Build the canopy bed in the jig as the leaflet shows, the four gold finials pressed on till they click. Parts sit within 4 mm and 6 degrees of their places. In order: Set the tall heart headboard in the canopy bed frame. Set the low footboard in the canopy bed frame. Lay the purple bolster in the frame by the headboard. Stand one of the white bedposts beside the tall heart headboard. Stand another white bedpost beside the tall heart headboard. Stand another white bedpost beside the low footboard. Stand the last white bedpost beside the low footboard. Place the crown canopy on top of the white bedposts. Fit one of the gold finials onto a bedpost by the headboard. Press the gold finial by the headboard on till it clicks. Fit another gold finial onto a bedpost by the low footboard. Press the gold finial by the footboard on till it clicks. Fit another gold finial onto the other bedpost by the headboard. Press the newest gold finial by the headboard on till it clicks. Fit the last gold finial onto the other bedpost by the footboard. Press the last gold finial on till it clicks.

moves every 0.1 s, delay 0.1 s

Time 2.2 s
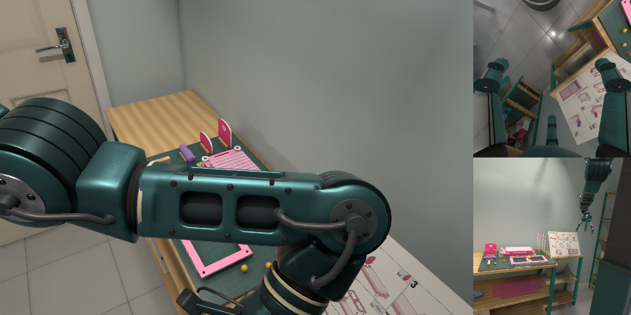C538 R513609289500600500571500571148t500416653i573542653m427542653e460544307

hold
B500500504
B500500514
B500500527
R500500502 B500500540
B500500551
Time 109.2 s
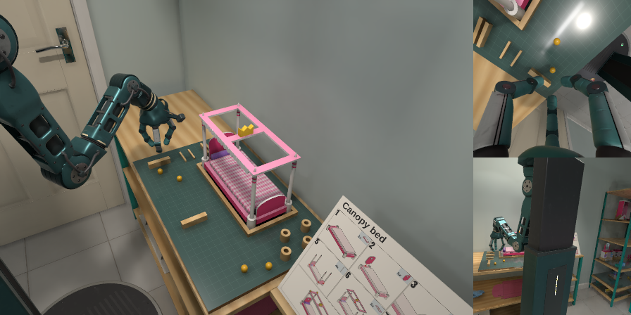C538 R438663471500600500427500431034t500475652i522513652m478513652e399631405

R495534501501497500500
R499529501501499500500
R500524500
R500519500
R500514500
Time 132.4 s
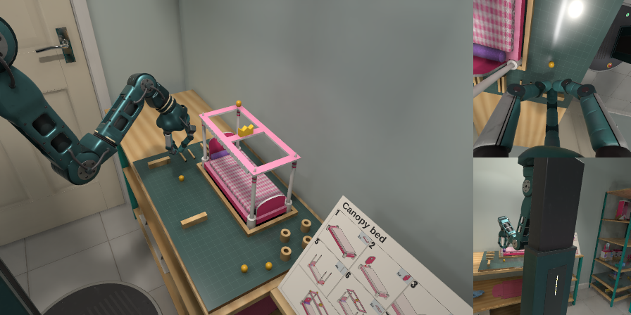C538 R457654463501600501403501474003t500489651i508505650m492504651e405629409

R517457513t500497502
R512476509
Ri502501501
hold
R500500498t500498500i502501500m497502500
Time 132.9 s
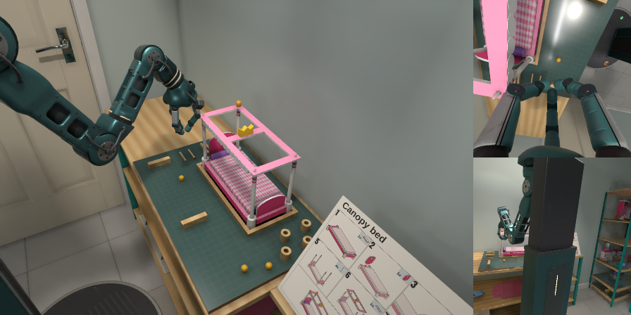C538 R462640467500600500403500474008t500487652i511506652m490506652e414623421

R503501491500503500500t500492500i507504500m493504500
R506503481500506500500t500488500i511506500m489506500
R511506469500509500500
R515508460500511500500
R518512456500511500500
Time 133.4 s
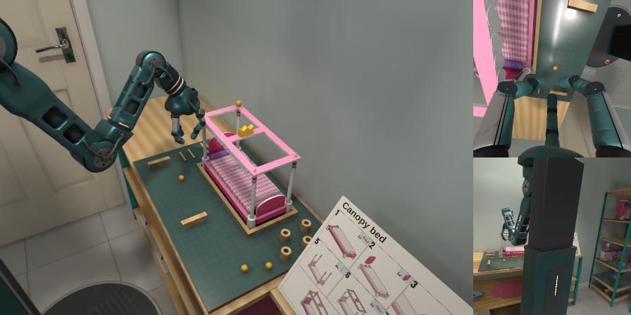C538 R466642454500600500401500487032t500475653i521512652m479512652e414626414

R521516456500510500500
R523519456500510500500
R524521457499509500500
R524522458499509499500
R524521458500509499500
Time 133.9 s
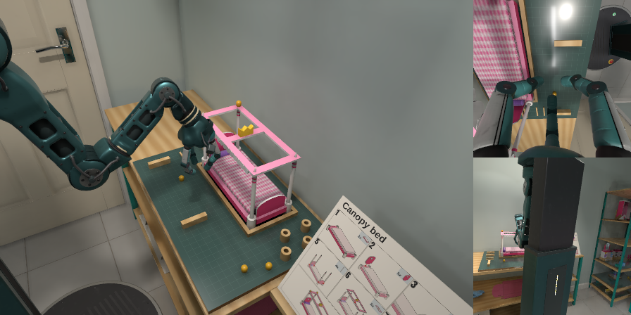C538 R479653430499600500400499505034t500475653i522513652m478512652e413629402

R524521457500508499500
R525521458499508499500
R525521458499509499500
R524521458500509499500
R524520459500509499500
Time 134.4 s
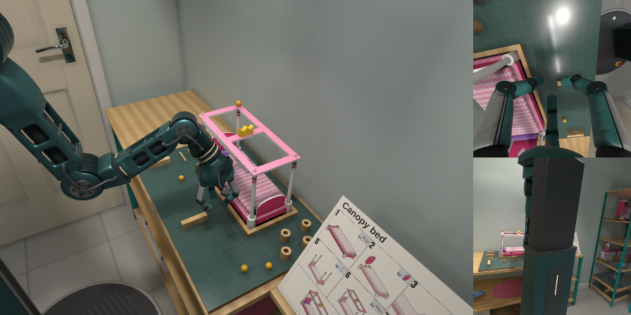C538 R492665406499600501402499522034t500475653i522513652m478512652e415629395

R524520460499508499500
R522519462499507500500
R520516466499507499500
R518514470499506499500
R516513474500506499500
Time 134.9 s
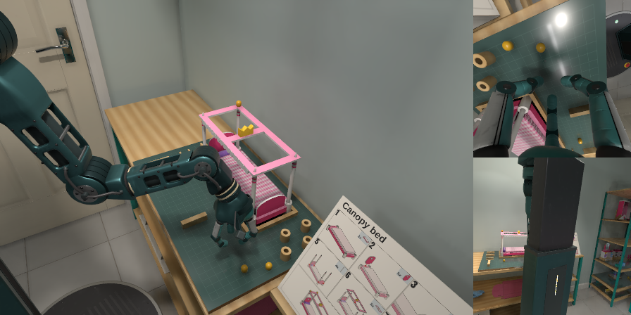C538 R503674388499600500406499534034t500475653i522513652m478512652e421627391

R513511478500505499500
R511509481499504499500
R509507485499503500500
R506505489500502500500
R504503494
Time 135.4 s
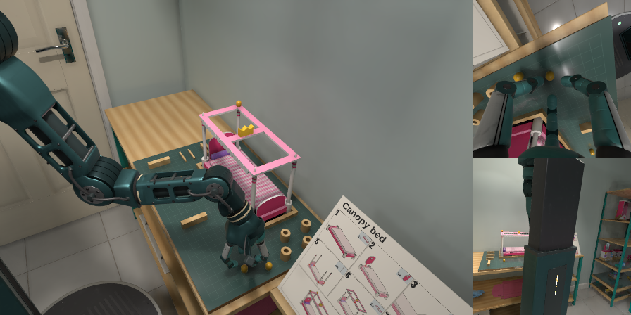C538 R509679377499600500409499542034t500475653i522513652m478512652e427624388

hold
hold
R501502498
R503505495499500499500
R503508496
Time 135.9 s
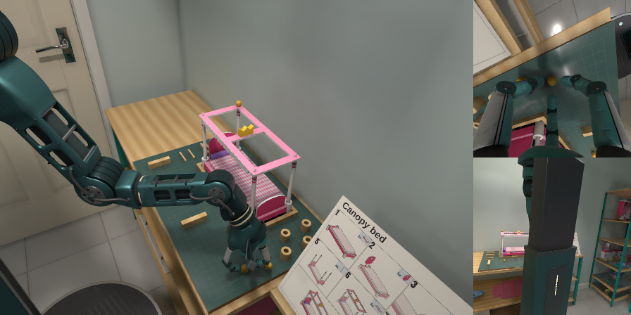C538 R510681375500600500409500542034t500475653i522513652m478512652e428624387

R501511499
R500512500
R500511500
R500507500
hold
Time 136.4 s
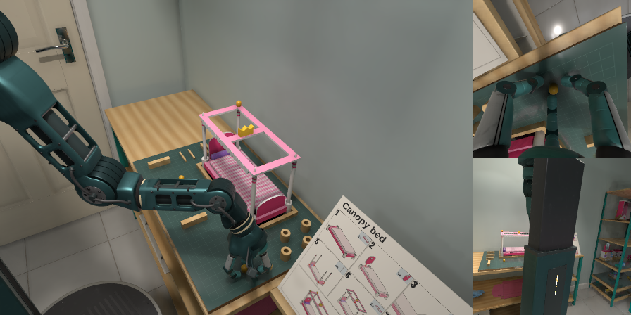C538 R511687374501600500409501542034t500475653i522513652m478512652e429623387

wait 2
Rt500506500i496497500m505497500
Rt500511500i491495500m510494500
Rt500511500i490494500m510494500
Rt500503498i496497498m505497498
Rt500511495i486492493m514492492
